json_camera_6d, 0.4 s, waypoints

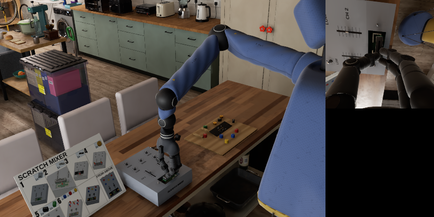R 26 282 1586, 4 90 44, 74 27 -62, 0, tips 0 -11 177, 15 8 178, -15 8 178. Base. Camera 1087, -5 -89 -45
{"arm": {"position": [0.026, 0.282, 1.586], "rotation": [0.676, -0.349, 0.649, 0.736, 0.274, -0.619], "gripper": 0.000, "thumb": [0.000, -0.011, 0.177], "index": [0.015, 0.008, 0.178], "middle": [-0.015, 0.008, 0.178]}, "base": [0.000, 0.000, 0.000]}

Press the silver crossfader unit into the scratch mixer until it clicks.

{"arm": {"position": [0.019, 0.283, 1.593], "rotation": [0.703, -0.354, 0.617, 0.710, 0.285, -0.645], "gripper": 0.000, "thumb": [0.000, 0.001, 0.171], "index": [0.015, -0.001, 0.174], "middle": [-0.015, -0.001, 0.174]}, "base": [0.000, 0.000, -0.001]}
